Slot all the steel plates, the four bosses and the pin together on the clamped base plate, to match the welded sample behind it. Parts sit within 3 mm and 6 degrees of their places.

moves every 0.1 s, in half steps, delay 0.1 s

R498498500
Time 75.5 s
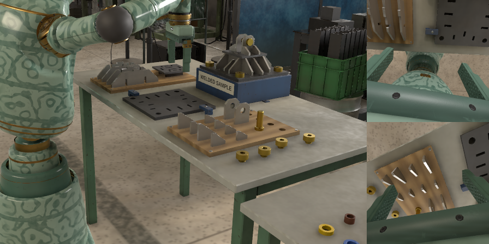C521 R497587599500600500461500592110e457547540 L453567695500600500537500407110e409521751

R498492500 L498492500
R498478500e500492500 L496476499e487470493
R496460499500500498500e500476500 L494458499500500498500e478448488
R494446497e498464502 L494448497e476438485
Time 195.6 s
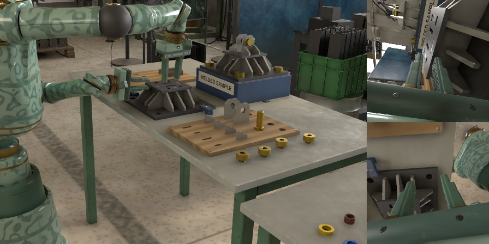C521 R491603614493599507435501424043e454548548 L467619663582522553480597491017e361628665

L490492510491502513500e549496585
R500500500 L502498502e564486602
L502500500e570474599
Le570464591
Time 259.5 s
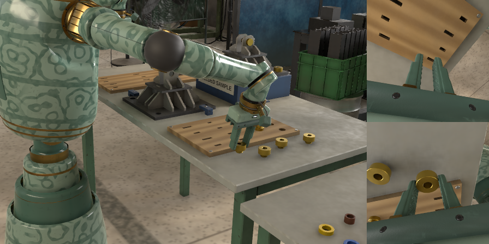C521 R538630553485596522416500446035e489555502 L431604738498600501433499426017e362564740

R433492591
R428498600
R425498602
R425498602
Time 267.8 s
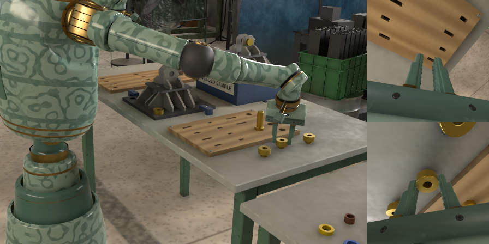C521 R577637572504596527402498521035e508567532 L432604738498600501433499426017e362564740

R498498500500500500490
R498498500500500500490
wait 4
R500474502
R497448506
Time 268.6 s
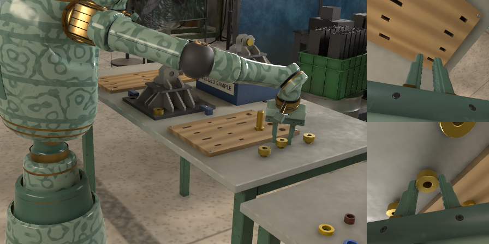C521 R576637572504596527402498521035e508566532 L432604738498600501433499426017e362564740

R489426516500496500500
R477420532500490500500
R468430549500488500500
R461444562500486500500
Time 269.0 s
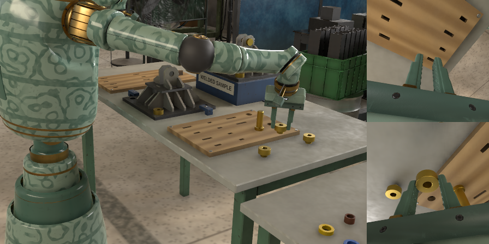C521 R573622577503596527401499517035e508560528 L432604738498600501433499426017e362564740

R453458576502482500500e505480505
R444468589502478500500
R438482600500476500500
R434490607500472500500
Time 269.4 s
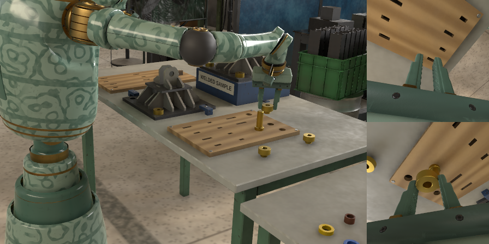C521 R563614594500596527400499503035e509557531 L432604738498600501433499426017e362564740

R432496609502470500500
R430498609502470500500
R432498609500470500500
R432498611500470500500e518500573
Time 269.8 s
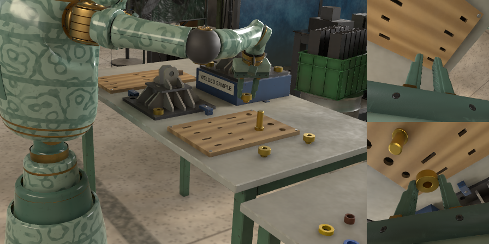C521 R549614616494596527402499482035e513559542 L432604738498600501433499426017e362564740

R432498609502470500500e515500578
R432500607502470500500e511504582
R433504605502472500500e506506587
R435510602500476500500
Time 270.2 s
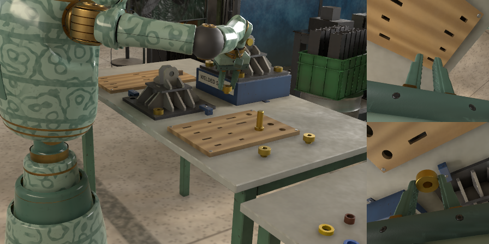C521 R534614640488596525408499461035e516560560 L432604738498600501433499426017e362564740

R444522591500480498500
R453538574502484498500
R463554556502488500500
R474566538502490500500
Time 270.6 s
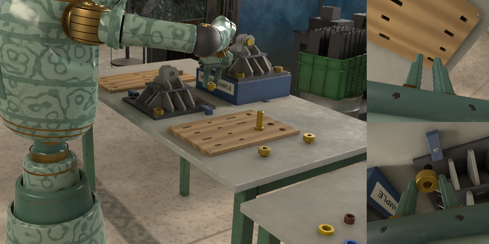C521 R523620658485596524414499448035e514564575 L431604738498600501433499426017e362564740

R488564520
R495550505
R498528500
hold
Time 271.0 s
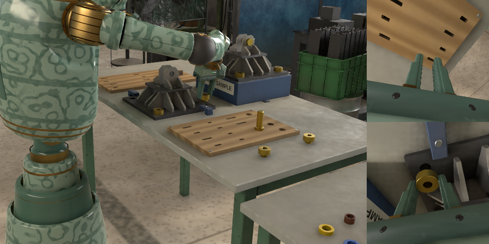C521 R520632662484596524416500446035e512571579 L432604738498600501433499426017e362564740

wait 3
R500498498
R500498498
R500498498
hold
hold
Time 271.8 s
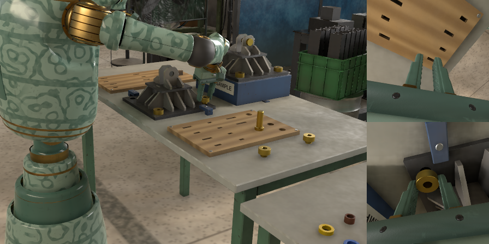C521 R520633662484596524416500446035e512571579 L432604738498600501433499426017e362564740

R502500498498500500500
R502504498498500498500
R502506500
R498506500
R498504500
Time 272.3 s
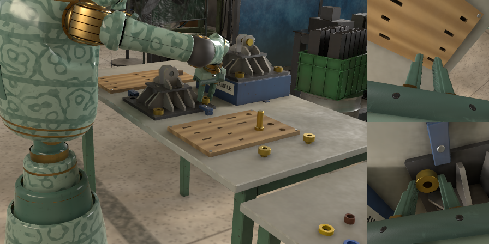C521 R521634662485596523416500446035e511571579 L432604738498600501433499426017e362564740

R496504497
R498502500
R500502502
R502500502
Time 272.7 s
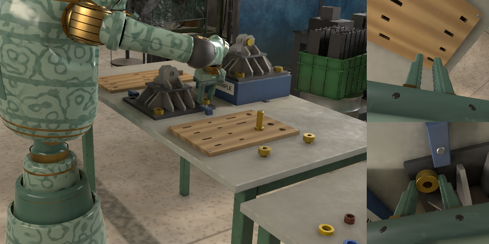C521 R521635662485596523416500446035e511572579 L432604738498600501433499426017e362564740

R502500500
R502500498
R503500496
R502502498
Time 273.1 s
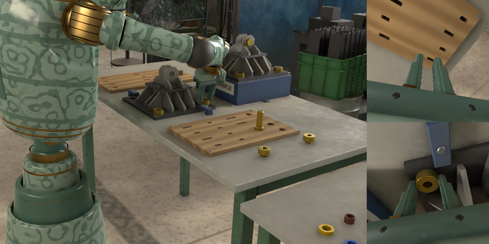C521 R521635662485596523416500446035e511572579 L431604738498600501433499426017e362564740

R500504500
R500504500
R500504500
R500502500
